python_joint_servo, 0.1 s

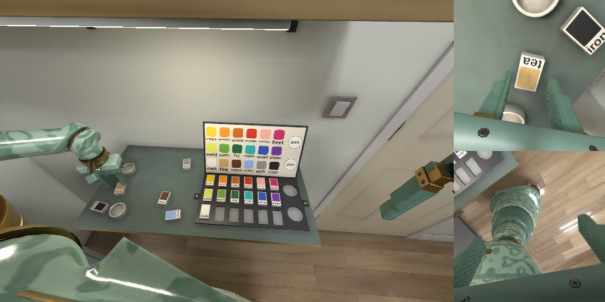R joints 108 49 -72 132 -111 131 -140, 294 -186 346, 0 0 -100, 0 -100 0, 110. L joints 81 99 -108 109 -118 71 26, 263 536 48, -1 0 -100, -57 82 1, 41. Torso joints 427. Base. Head 24 46. Camera 112 33 565, 63 28 -72, 41 -91 0
right.servo_j([1.879, 0.863, -1.257, 2.307, -1.937, 2.293, -2.448])
right.gripper.move(0.110)
left.servo_j([1.410, 1.737, -1.893, 1.894, -2.065, 1.243, 0.450])
left.gripper.move(0.041)
torso.move(0.427)
base.move(0.000, 0.000, 0.000)
head.move(0.419, 0.802)

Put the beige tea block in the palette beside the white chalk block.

left.servo_j([1.391, 1.710, -1.927, 1.862, -2.038, 1.173, 0.460])
head.move(0.417, 0.802)
